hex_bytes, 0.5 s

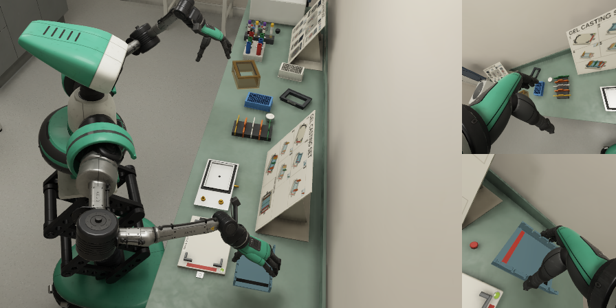R 143 1109 665, -1 100 0, 99 1 -13, 96, tips 15 -16 121, 21 110 122, 4 108 124, -13 108 121, -28 103 103. L -16 826 1357, 0 100 0, -95 0 -31, 96, tips 15 12 123, 21 -106 124, 4 -106 125, -13 -107 122, -28 -104 102. Base. Camera 2031, 4 70 71, 100 -6 0

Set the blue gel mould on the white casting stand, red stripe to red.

7B86E88038047EF39C01A8008008008008008008008008007FF7F2805800800800800800800800800800000800800800800800800800800800800800800800800800800800800
